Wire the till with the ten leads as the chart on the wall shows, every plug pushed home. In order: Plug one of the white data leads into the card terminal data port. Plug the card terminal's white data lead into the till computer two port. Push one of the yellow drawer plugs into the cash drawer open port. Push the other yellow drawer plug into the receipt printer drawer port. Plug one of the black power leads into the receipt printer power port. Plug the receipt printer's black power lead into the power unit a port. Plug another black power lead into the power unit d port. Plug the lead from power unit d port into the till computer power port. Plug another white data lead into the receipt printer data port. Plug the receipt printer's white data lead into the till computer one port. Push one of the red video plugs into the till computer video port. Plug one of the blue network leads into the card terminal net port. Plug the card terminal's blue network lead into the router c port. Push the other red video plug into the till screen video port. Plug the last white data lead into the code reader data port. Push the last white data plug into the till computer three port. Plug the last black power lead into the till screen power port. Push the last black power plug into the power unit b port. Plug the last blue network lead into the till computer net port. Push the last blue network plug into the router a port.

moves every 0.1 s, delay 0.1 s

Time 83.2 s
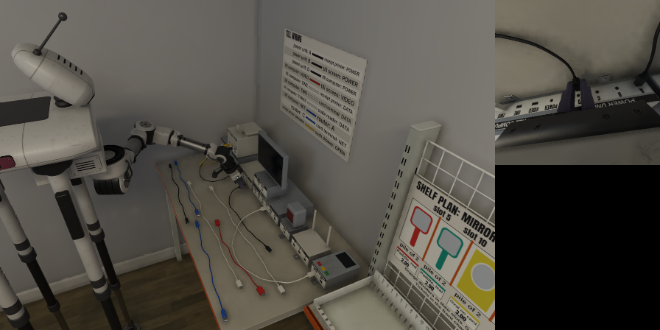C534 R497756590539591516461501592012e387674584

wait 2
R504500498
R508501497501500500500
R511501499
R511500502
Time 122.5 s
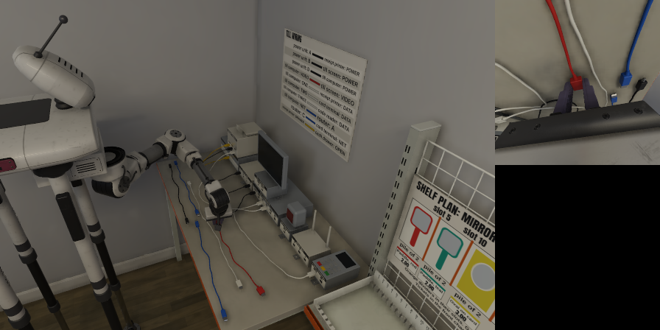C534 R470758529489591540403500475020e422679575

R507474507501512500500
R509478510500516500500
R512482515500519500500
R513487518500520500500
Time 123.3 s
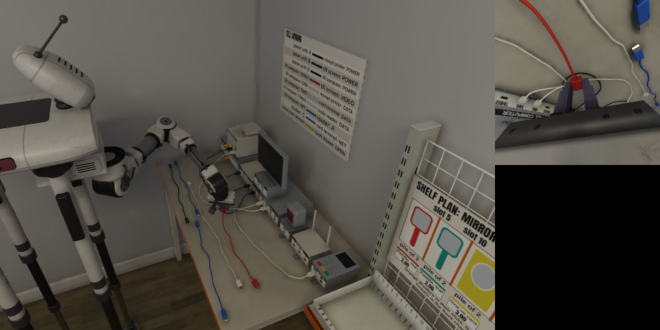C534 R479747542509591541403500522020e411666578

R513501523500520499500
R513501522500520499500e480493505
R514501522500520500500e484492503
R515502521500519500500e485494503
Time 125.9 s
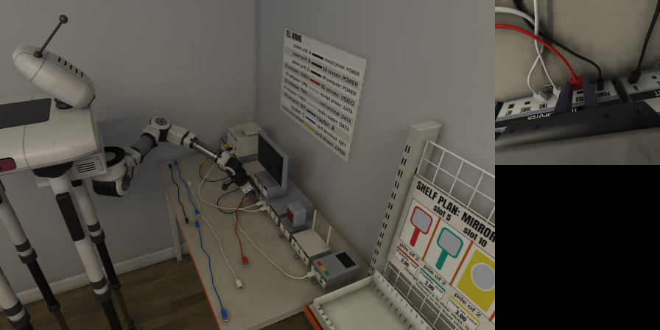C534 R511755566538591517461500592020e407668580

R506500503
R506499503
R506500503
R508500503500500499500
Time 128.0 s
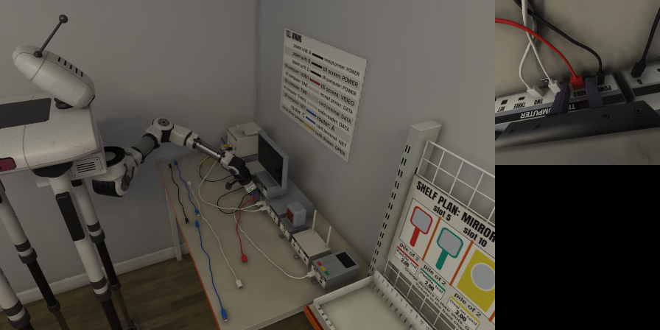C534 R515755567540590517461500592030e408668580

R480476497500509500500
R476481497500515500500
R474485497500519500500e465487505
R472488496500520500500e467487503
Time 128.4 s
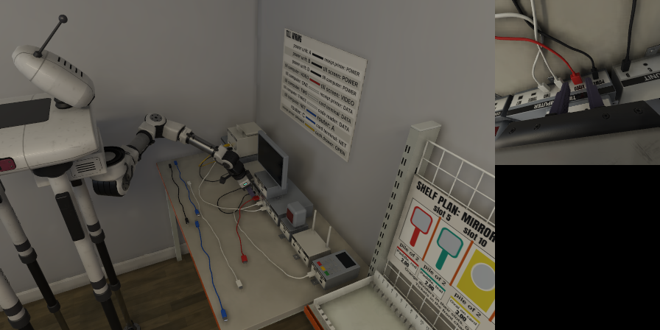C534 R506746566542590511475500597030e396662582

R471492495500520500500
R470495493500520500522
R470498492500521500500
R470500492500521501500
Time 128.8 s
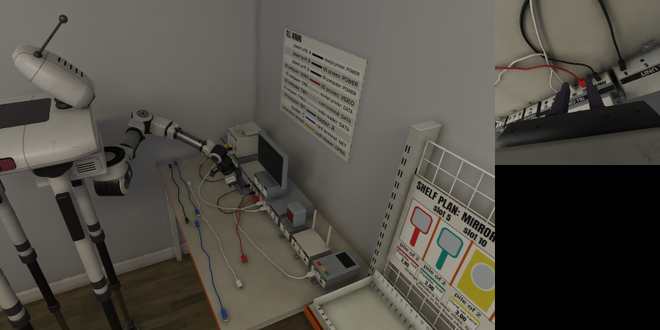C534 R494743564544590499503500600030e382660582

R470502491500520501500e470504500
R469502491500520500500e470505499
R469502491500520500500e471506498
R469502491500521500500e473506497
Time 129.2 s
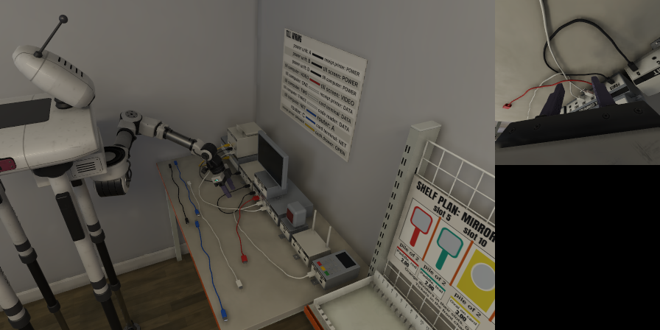C534 R482743560541590487530499595052e370662582

R469502491500521501500
R469502491500520501500
R468502491500520501500
R468502491500520500500
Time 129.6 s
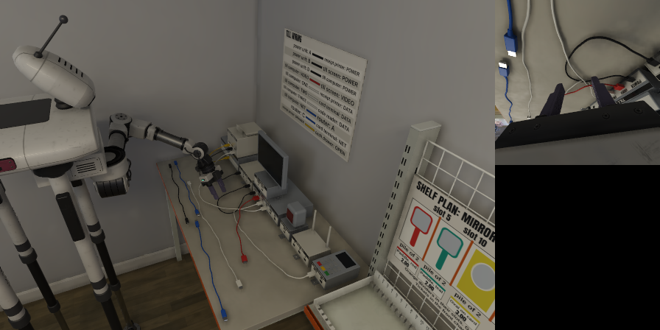C534 R469744557536590476556500583052e360666580

R468502492500520500500e478507494
R469503491500520500500e479506494
R469505492500521501500e483506495
R469507492500520501500e485507495
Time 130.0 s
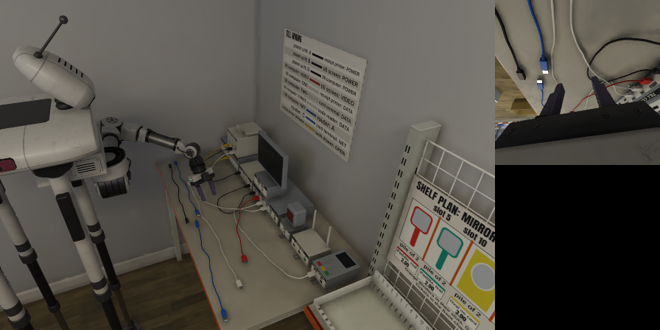C534 R456745553528590468577499564052e351669578

R472509493500519501500e488506496
R476510494500516500500e490507496
R482509496500513500500
R488507497500509500500
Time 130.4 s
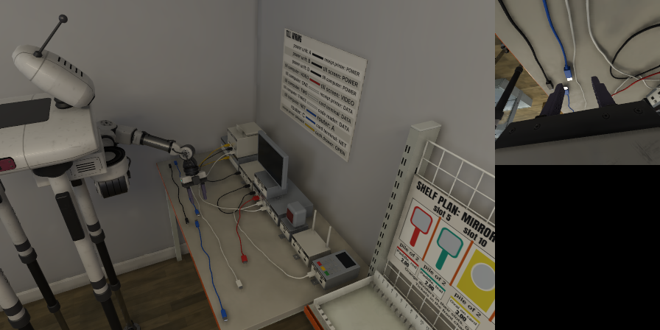C534 R446748551519590462590500543052e346671576

R494504498
hold
hold
hold
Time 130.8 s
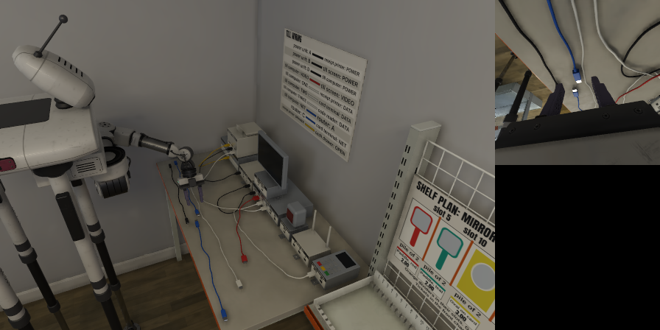C534 R443750550516590461593500538052e346672576

hold
R501509496500500500470
R501518492
R502521490500501501500
R503518492e508507504
R502513495e506503504
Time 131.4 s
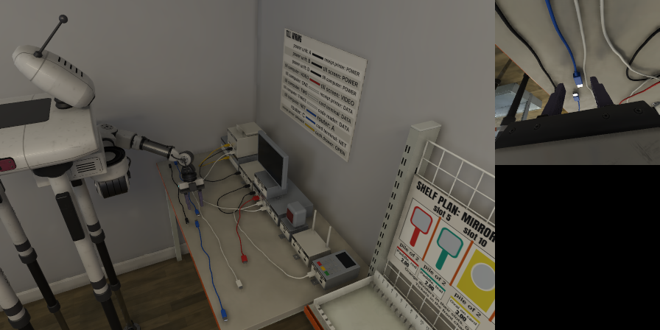C534 R444756547516591461593500537033e348676577

R501508497
R501504498
hold
hold
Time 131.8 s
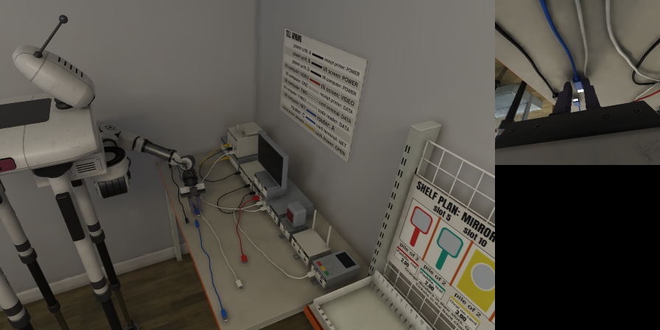C534 R445759546515591461593500537022e349676578

R500500501500500499478
hold
R500500500
hold
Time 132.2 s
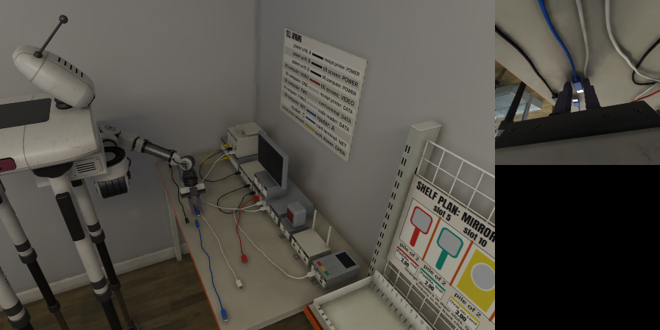C534 R445759546516591461593500537022e349677578

hold
hold
hold
hold
R505489495500498501500
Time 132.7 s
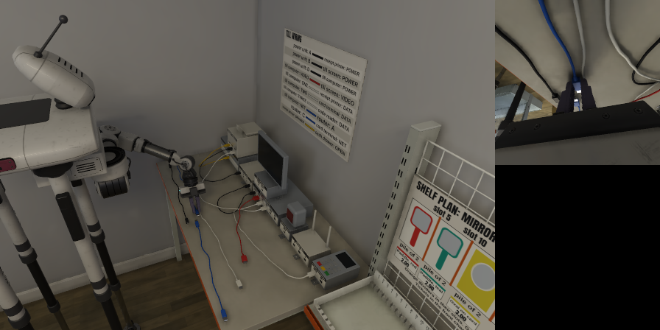C534 R445759546516591461593500537014e349677578

R513479488500495500500
R524472478500490500500e517483506
R533474470500486500500e528483508
R539480463500484500500e540486510
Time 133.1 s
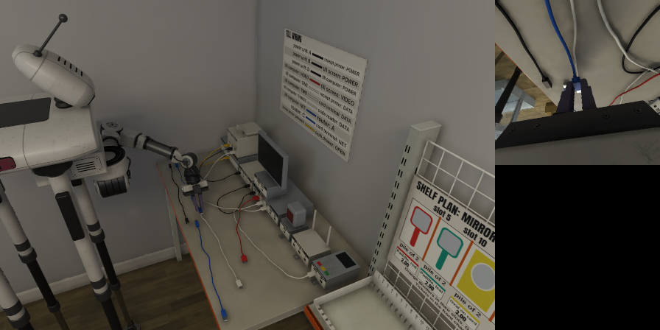C534 R453750539520591463587500548014e356671580

R541490458499484500500e547492510
R542494456499483499500
R541499455500483499500
R541500454500482500500
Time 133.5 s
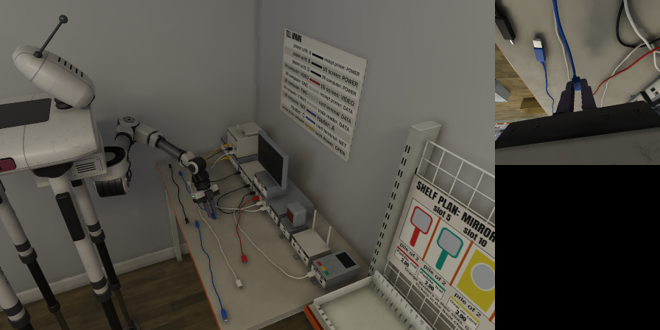C534 R469747521528591469574500567014e377668583

R540500455500482500500
R540501455499482500500
R540501455499483499500e568511487
R540501455500483500500
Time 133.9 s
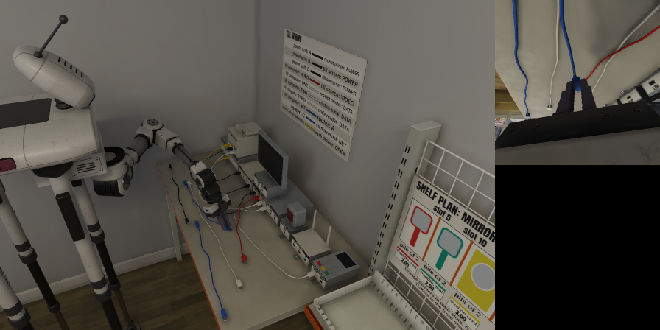C534 R485747502535591476556500583014e404672581

R540500455500483500500
R540501455500482500500
R539500455500482499500e563514464
R539500455500483499500e560510459
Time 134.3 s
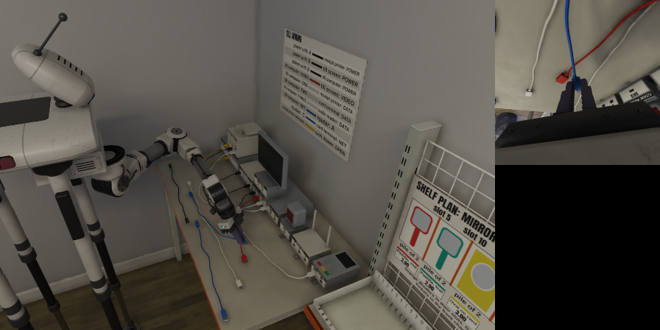C534 R501748484539591485535500594014e431678569

R539500455499483500500e555508456
R539500456499483500500e550508453
R539501456500483500500e547507448
R539500455500483499500e543506444
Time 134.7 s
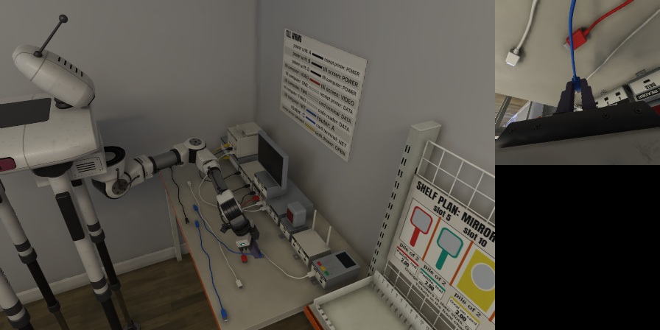C534 R517748466542591495512500599014e452681550

R539500455500483499500e538506442
R538500456500483500500e532506441
R538501457500483500500e528505437
R538502461500484500500e522505438
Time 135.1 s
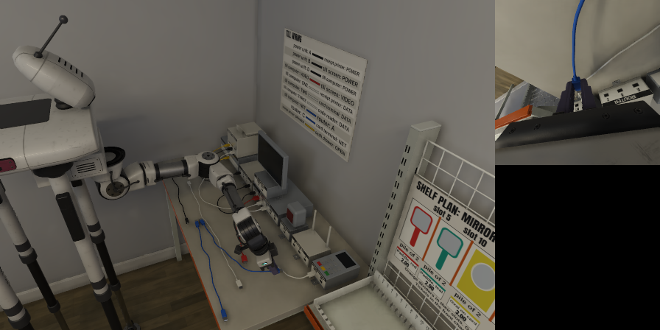C534 R532748448541591505488500599014e466684526

R539504468500485499500e516504442
R539506482500487499500
R537509495500489499500
R533511507500490499500
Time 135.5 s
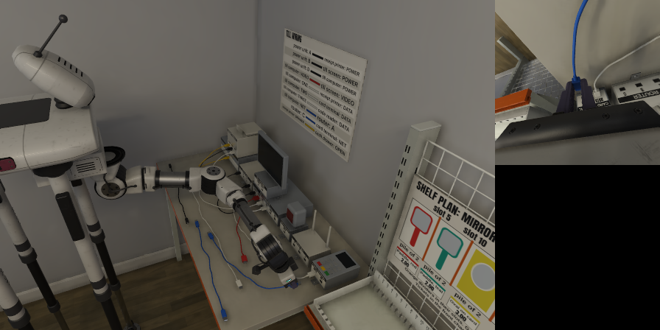C534 R547751439540591513469500595014e471686505

R528510512499491499500
R523508513499494500500
R519506510
R513504507
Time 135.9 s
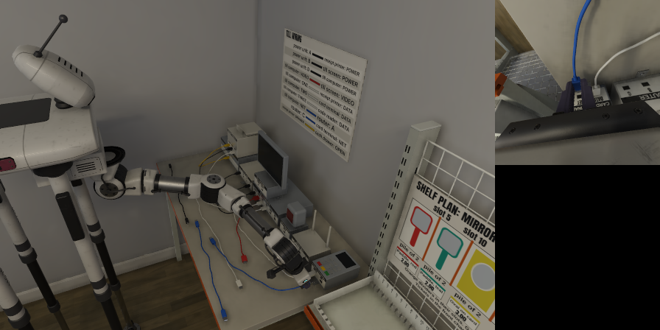C534 R557754443539591516461501592014e471689498

R509501504
R505500502
hold
hold
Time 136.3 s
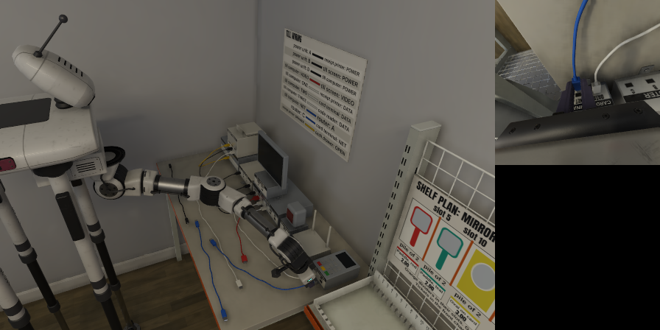C534 R560755444539591516461501592014e471689497

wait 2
R504500498501498499500
R508501497
R509501498
R508501501
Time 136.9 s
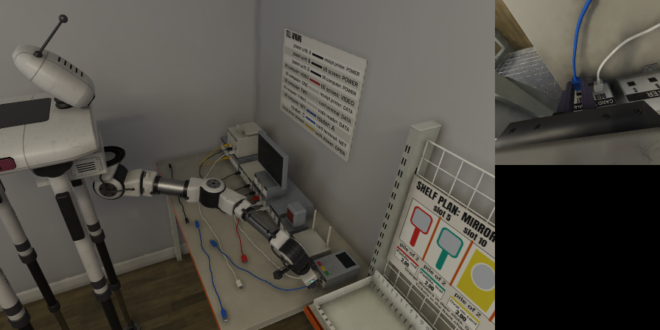C534 R562755443539590517459500591014e471689493

R507500502
R506500502
R506500503
R507500504
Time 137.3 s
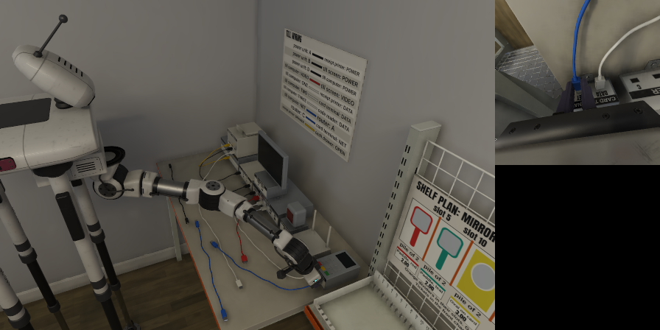C534 R565755444539590517460500591014e471689490

R509500505
R510500505501499499500
R511500505501499498500
R513500506501500497500
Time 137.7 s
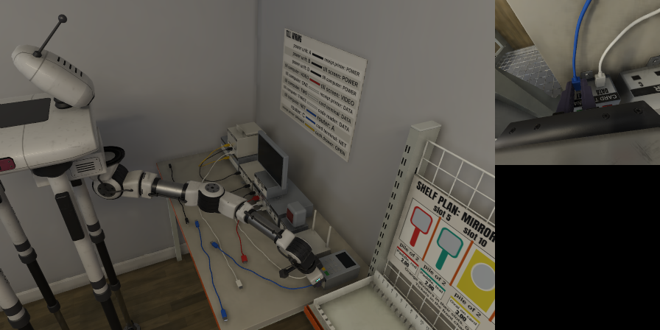C534 R567755445538591518459499591014e471689487

hold
R510500505
hold
hold
R505500503e502496505
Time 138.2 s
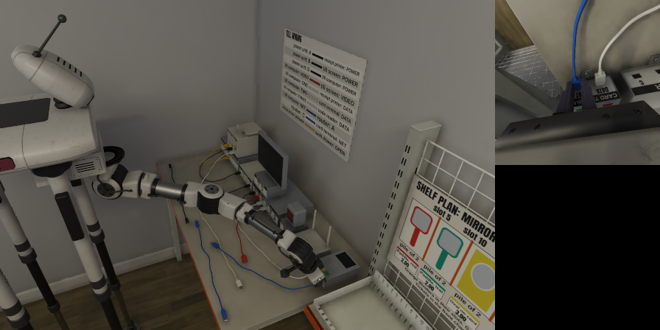C534 R567755445538591518459499591014e471689486

R501500501500500496510
hold
R501500501
hold
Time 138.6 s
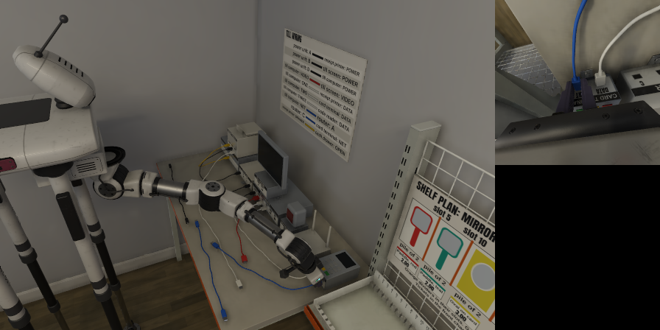C534 R567755445541590518459500591024e472688489

hold
hold
hold
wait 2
R493488497500499500500
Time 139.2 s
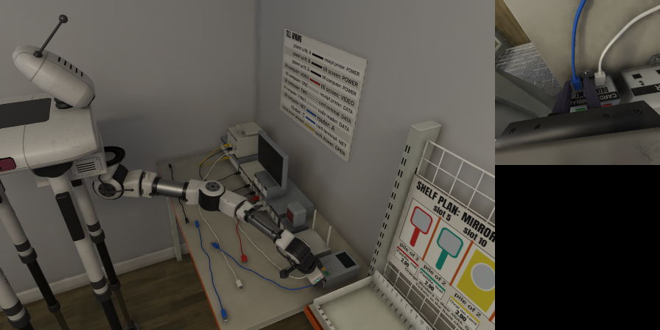C534 R567755445541589518459500591024e471688489

R484476494
R472468494500496500500
R462470499500493501500
R457476514500491501500e499485540
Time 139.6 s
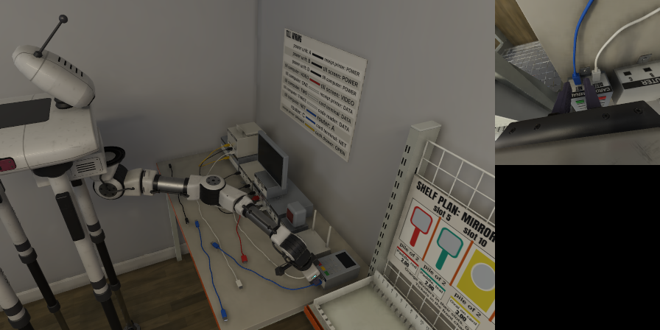C534 R559746443541589520456500590024e472683499

R457483530500491501528e495487550
R457489542500490501500e490490556
R457491544500490501500e486494555
R458491545500490501500e484496551
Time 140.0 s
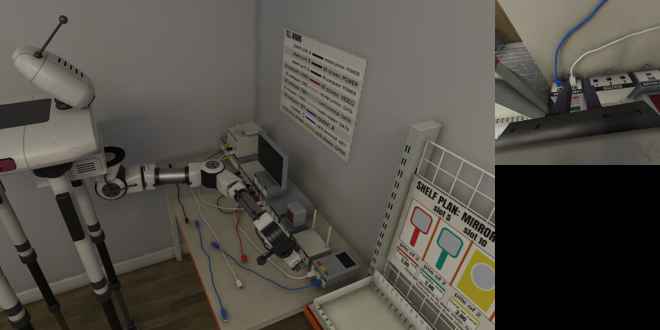C534 R542739455538589524445500584024e468679520

R458492544500490502500e482495548
R459492545500490502500e479496547
R459492545500490501500e477496545
R459489544499490501500e475494544
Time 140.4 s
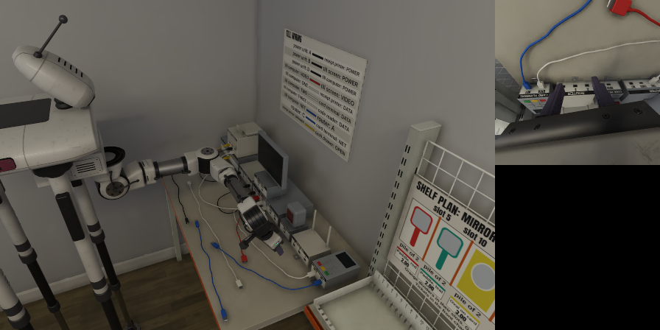C534 R526735473533590529435500576052e460677539

R458492544500491501500e471497543
R459490545500491501500e469496541
R459491544500490501500
R460492541499490501500e467478533
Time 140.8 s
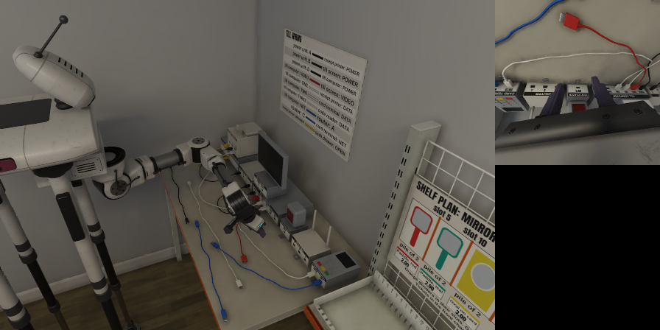C534 R509731491529590532426500567052e448676555

R464493538499491501500e466476531
R470494533500493501500e469483526
R476495525500495501500
R486497515500497501500
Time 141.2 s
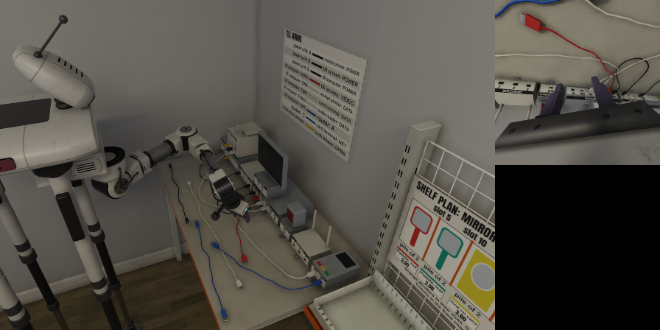C534 R496729505525590534419501559052e435669566

hold
hold
hold
hold
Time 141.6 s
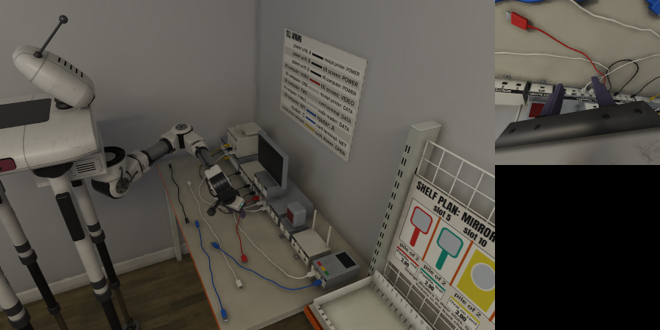C534 R493728508524591535418500557052e434669567

hold
B500497500
B501491500
B501484500
B502478499
